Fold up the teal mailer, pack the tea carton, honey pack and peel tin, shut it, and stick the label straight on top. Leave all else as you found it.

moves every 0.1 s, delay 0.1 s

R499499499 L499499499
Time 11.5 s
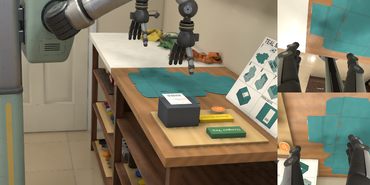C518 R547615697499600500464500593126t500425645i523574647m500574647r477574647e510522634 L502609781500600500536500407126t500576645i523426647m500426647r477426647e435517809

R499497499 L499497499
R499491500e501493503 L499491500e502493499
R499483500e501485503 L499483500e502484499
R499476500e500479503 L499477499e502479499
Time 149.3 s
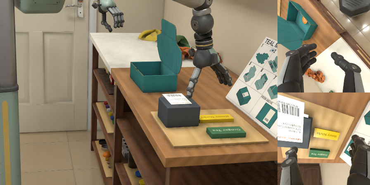C518 R565616624517598501587484547126t500417641i523581643m500581643r477580643e493518589 L469598803540587470432550553040t500530645i523472646m500472647r477472646e369522842

R530501439499522503500e513501516
R528500444498507503500e516503521
R516499466e510502515
R505498489
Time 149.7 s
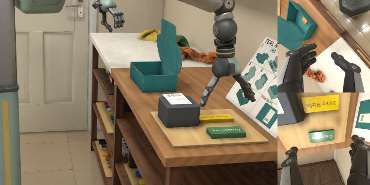C518 R576617599512599495597489521126t500417641i523581643m500581643r477581643e497519594 L469598803539587470432550553040t500530645i523472646m500472647r477472646e369522842

R499498499
R498498500499500499500
hold
hold
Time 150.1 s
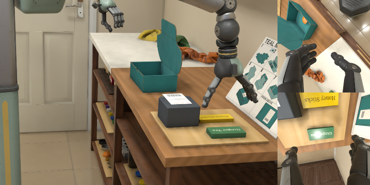C518 R576617598513599495597489522126t500417641i523581643m500581643r477581643e498519595 L469598803540587470432550553040t500530645i523472646m500472647r477472646e369522842

hold
hold
R499514501498500504500
R499529502496501507500
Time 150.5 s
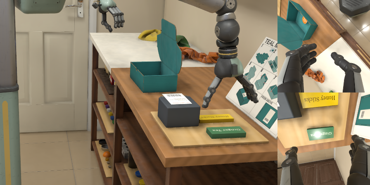C518 R577618598512599494597489521126t500417641i523581643m500581643r477581643e498519595 L469598803540587470432550553040t500530645i523472646m500472647r477472646e369522842

R501535503496500506500
R500535501498500504500
R499534500499500502500
R498532499
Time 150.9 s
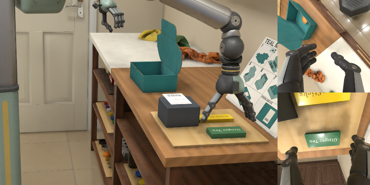C518 R577634599503599490598499521126t500417641i523581643m500581643r477581643e506527608 L470598803539587469432550553040t500530645i523472646m500472647r477472646e369522842

R498524499
R498516500
R499510501
R499506500
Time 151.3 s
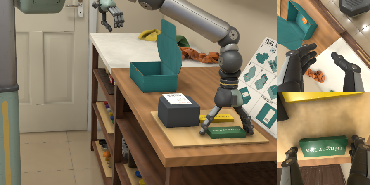C518 R577644599503599490598499522126t500417641i523581643m500581643r477581643e508536614 L469598803540587470432550553040t500530645i523472646m500472647r477472646e369522842

hold
R498502500
Rt500501500
Rt500502500
Rt500506504i500497502m500497502r500499501
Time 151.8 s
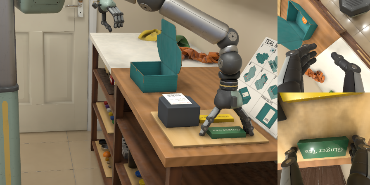C518 R577645599503599490598499521126t500416640i523582642m500581643r477581643e508537615 L469598803540587469432550553040t500530645i523472646m500472647r477472646e369522842

R498500500t500509505i500493504m500494504r500495503
R498498500t500513505i500490504m500490504r500492504
R499498500t500515503i500487503m500488502r500489503
Rt500510502i500486502m500488501r500489501
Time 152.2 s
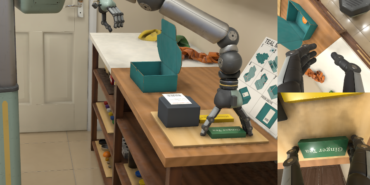C518 R577644599503599490598499521126t500422643i523577645m500574646r477575646e508537615 L469598803540587469432550553040t500530645i523472646m500472647r477472646e369522842

Rt500505502i500491502m500489500r500490501
Rt500500502i500490502m500490500r500490500
R498501500t500501502i500488502m500495500r500490500
Rt500501501i500486501m500501500r500496500
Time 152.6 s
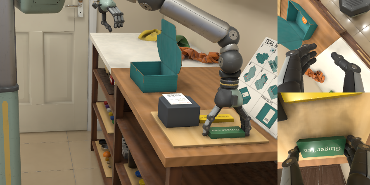C518 R577644599503599490598499521119t500425644i523570645m500561647r477562647e508537615 L469598803540587469432550553040t500530645i523472646m500472647r477472646e369522842

R497500499t500506502i500496501m500499500r500501500
Rt500513504i500497502m500495501r500498501
Rt500518505i500496502m500491501r500492501
Rt500518505i500494503m500490502r500489502
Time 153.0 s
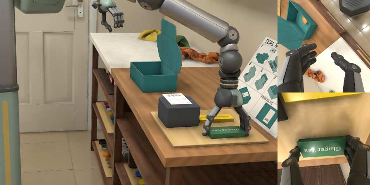C518 R577643599503599490598499522117t500427645i523566646m500562646r477562646e508536614 L469598803540587469432550553040t500530645i523472646m500472647r477472646e369522842

Rt500518504i500491502m500487502r500487502
hold
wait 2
R497473499
R496445501
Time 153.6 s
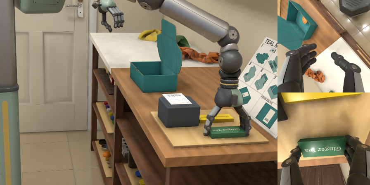C518 R577643599504599491598498521115t500430646i523564647m500562647r477562647e508536614 L469598803540587469432550553040t500530645i523472646m500472647r477472646e369522842

R491435508501500497500i500496501m500486502r500486502
R484440518503498495500e477464457
R476461532504490494500e475480461
R470482546504483494500
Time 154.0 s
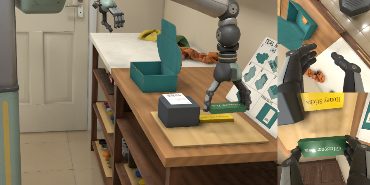C518 R574619602508599492597494523114t500430646i523563647m500562647r477562647e500520597 L469598802539587469432550553040t500530645i523472646m500472647r477472646e369522842

R467494552504479494500
R466497556504477493500
R464499556502477495500
R463499558501476497500
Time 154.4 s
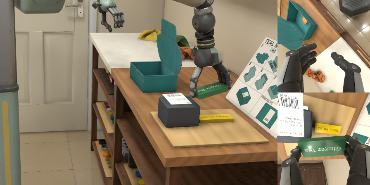C518 R562615625519598501585482550114t500430645i523563647m500562647r477562647e489519586 L469598803539587469432550553040t500530645i523472646m500472647r477472646e369522842

R464500557500477498500
R465499556499477498500e514497515
R465499557499477498500e518496519
R465499556500477498500e518496523
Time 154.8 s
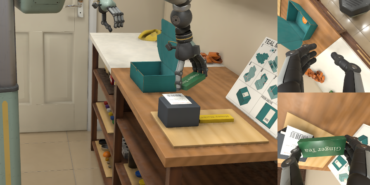C518 R547614651522597508561480577114t500430645i523563647m500562647r477562647e492519588 L469598803540587470432550553040t500530645i523472646m500472647r477472646e369522842

R464500555500477498500
R465499556499477497500i500497501
R468500559496477498500
R473500561494477499500e533495564
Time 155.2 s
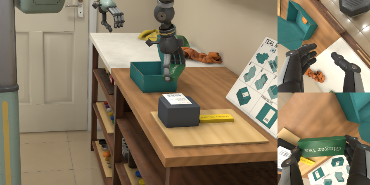C518 R533615677522597514530479593114t500430645i523563647m500562647r477562647e501518599 L469598803540587469432550553040t500530645i523472646m500472647r477472646e369522842

R479501563493478500500e529491574
R484502565492478499500e523490583
R486502565491477498500e514492587
R487502566491477498500
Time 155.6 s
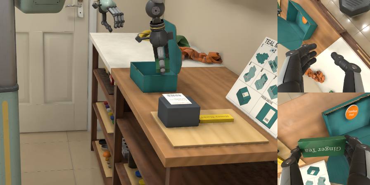C518 R525616705518598511496490599114t500430645i523563647m500562647r477562647e515515630 L469598803539587470432550553040t500530645i523472646m500472647r477472646e369522842

R488505565494485498500
R490510561498494499500
R497529545t500515503i500498500m500486501r500485502
R506548525
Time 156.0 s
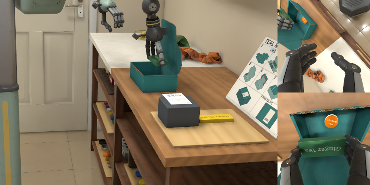C518 R521619734518598505473500596114t500430646i523563647m500562647r477562647e516517664 L469598803540587469432550553040t500530645i523472646m500472647r477472646e369522842

R508551508
R506543500
R503529497501500499500
R500519498
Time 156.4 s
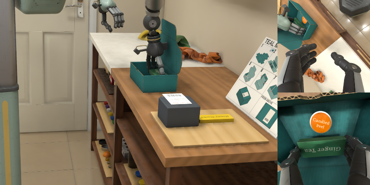C518 R524639741517598505473500596114t500429645i523562647m500561646r477561647e513530673 L469598803539587469432550553040t500530645i523472646m500472647r477472646e369522842

R499508499
R500502498
hold
hold
